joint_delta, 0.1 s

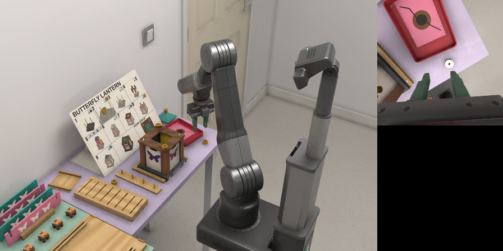R joints 34 36 92 0 52 -4, 409 -317 104, 1 0 -100, -50 -86 -1, 40. Torso joints 489. Base. Camera -444 1200 1378, 42 -69 -59, -85 -52 1

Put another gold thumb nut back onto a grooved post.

R524548511494443252500 B500500500
